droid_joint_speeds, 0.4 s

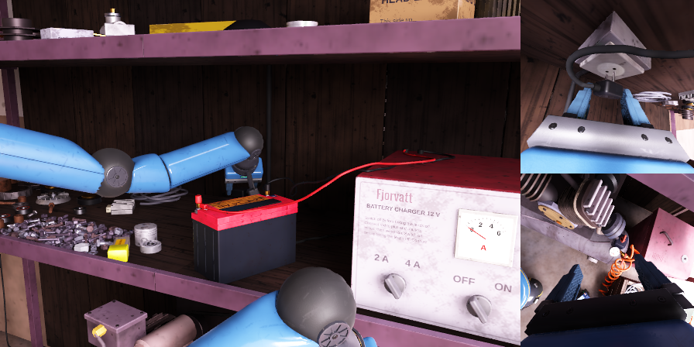R joints 8 31 91 20 -99 104, 671 -225 806, 40 28 -87, 90 -31 31, 94. L joints 14 64 40 -43 -82 64, 749 538 914, 13 73 -67, -98 18 0, 52. Torso joints 492. Camera 401 -655 1216, 32 93 -21, 95 -32 0

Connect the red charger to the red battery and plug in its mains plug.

[0.00, 0.00, 0.00, 0.00, 0.00, 0.00, 0.00, 0.00, 0.00, -0.07, -0.01, 0.05, 0.05, 0.54, 0.000]
